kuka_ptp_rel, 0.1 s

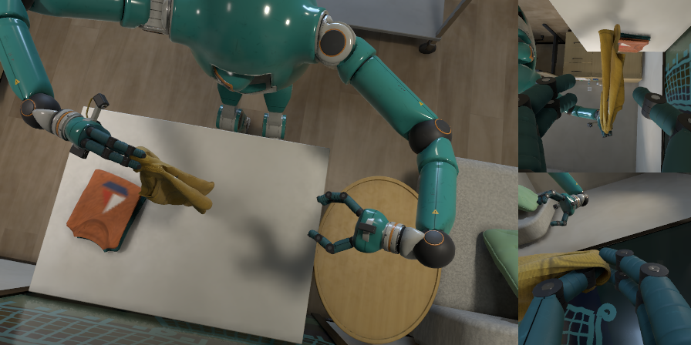R joints -7 124 42 107 44 39 89, 486 -127 505, 29 95 11, 17 -17 97, 0, tips 0 -7 146, 12 2 147, -12 1 147. L joints 90 75 -32 69 -39 101 26, 520 251 356, -15 -85 -51, 99 -17 -1, 60, tips 0 39 145, 12 -38 146, -12 -38 146. Torso joints 405. Base. Camera 615 136 1179, -20 -4 -98, -17 99 -1

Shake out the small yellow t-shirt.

R: PTP_REL {A1 1.61, A2 -1.36, A3 -0.27, A4 -0.31, A5 -3.37, A6 1.27, A7 -0.37}
R: GRIP(0.6)
L: GRIP(60.9)
